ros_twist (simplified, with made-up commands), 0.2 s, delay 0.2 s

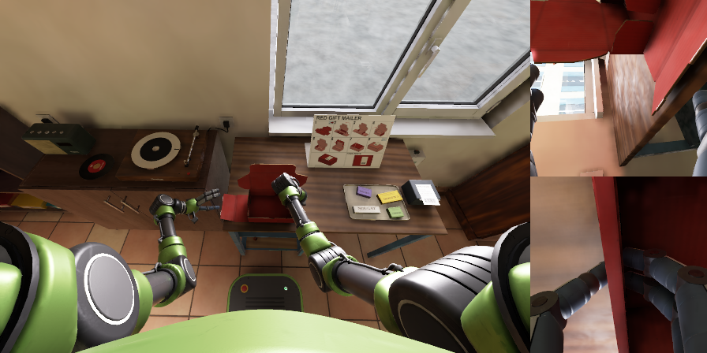R 491 -144 39, 0 0 -100, 1 100 0, 3, tips 0 -11 144, 12 10 145, -12 9 145. L 499 235 90, 36 -91 -20, -8 19 -98, 126, tips 0 75 146, 12 -74 147, -12 -73 146. Base. Head 0 58. Camera 102 1 946, 53 0 -85, 0 -100 0

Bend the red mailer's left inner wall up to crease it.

right_twist: {linear: {x: 0.000, y: 0.000, z: 0.000}, angular: {x: 0.00, y: 0.00, z: 0.00}}
right_gripper: {position: 0.013}
right_thumb: {thumb_x: 0.000, thumb_y: -0.019, thumb_z: 0.002}
right_index: {index_x: 0.000, index_y: 0.017, index_z: 0.001}
right_middle: {middle_x: 0.000, middle_y: 0.018, middle_z: 0.001}
left_twist: {linear: {x: 0.000, y: 0.000, z: 0.000}, angular: {x: 0.00, y: 0.00, z: 0.00}}
left_gripper: {position: 0.126}
left_thumb: {thumb_x: 0.000, thumb_y: 0.000, thumb_z: 0.000}
left_index: {index_x: 0.000, index_y: 0.000, index_z: 0.000}
left_middle: {middle_x: 0.000, middle_y: 0.000, middle_z: 0.000}
cmd_vel: {linear: {x: 0.000, y: 0.000}, angular: {z: 0.00}}
head: {pan: 0.00, tilt: 0.00}
